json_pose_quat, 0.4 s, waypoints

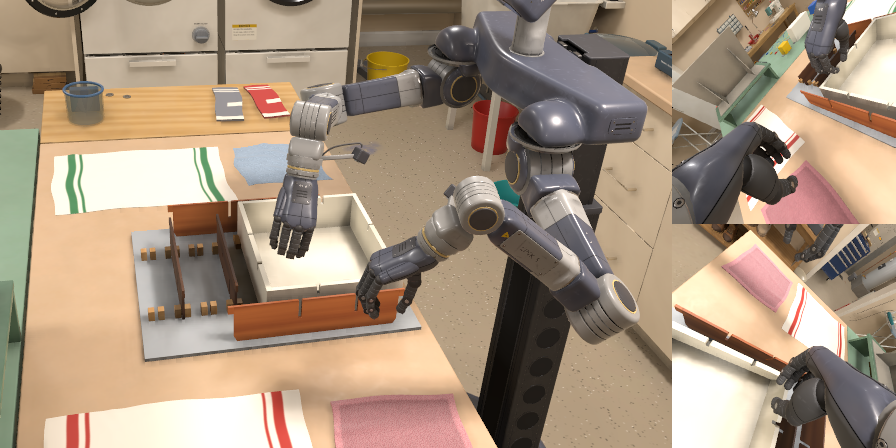R 508 128 162, 9 -26 -96, 23 95 -23, 18, tips 15 30 125, 21 63 125, 4 63 125, -12 64 122, -28 66 109. L 416 393 206, 0 0 -100, -94 34 0, 26, tips 15 -27 124, 21 -67 125, 4 -67 125, -12 -68 122, -28 -70 109. Base. Camera 831 1412 1007, -25 -82 -51, -96 26 7
{"right": {"position": [0.508, 0.128, 0.162], "rotation": [0.060, 0.108, 0.985, -0.123], "gripper": 0.018, "thumb": [0.015, 0.030, 0.125], "index": [0.021, 0.063, 0.125], "middle": [0.004, 0.063, 0.125], "ring": [-0.012, 0.064, 0.122], "little": [-0.028, 0.066, 0.109]}, "left": {"position": [0.416, 0.393, 0.206], "rotation": [0.001, 0.573, -0.819, 0.000], "gripper": 0.026, "thumb": [0.015, -0.027, 0.124], "index": [0.021, -0.067, 0.125], "middle": [0.004, -0.067, 0.125], "ring": [-0.012, -0.068, 0.122], "little": [-0.028, -0.070, 0.109]}, "base": [0.000, 0.000, 0.000]}

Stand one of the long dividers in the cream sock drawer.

{"right": {"position": [0.480, 0.199, 0.137], "rotation": [0.069, -0.007, 0.988, -0.135], "thumb": [0.015, 0.031, 0.124], "middle": [0.004, 0.063, 0.126]}, "left": {"gripper": 0.025, "index": [0.021, -0.067, 0.126]}}
